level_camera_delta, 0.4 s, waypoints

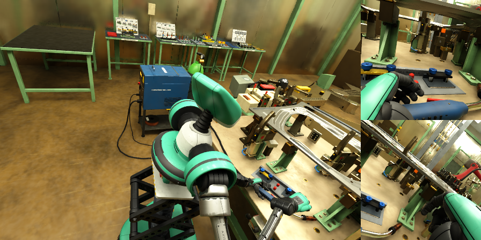R 663 736 507, 45 87 20, 79 -50 35, 50, tips 15 2 124, 15 91 125, 6 43 75, -10 40 66, -22 39 60. L 676 928 702, 69 56 -47, -69 30 -66, 59, tips 16 -11 124, 21 -85 125, 4 -84 125, -13 -85 121, -28 -90 108. Base. Camera 1631, 9 55 83, 99 -15 0

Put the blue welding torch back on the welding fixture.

R500500500500500500501t500500500i500500500m500500499r500500500l501500499 L499494501500500500514t496511499i500495500m500495500r500495500l500502500 B500500500
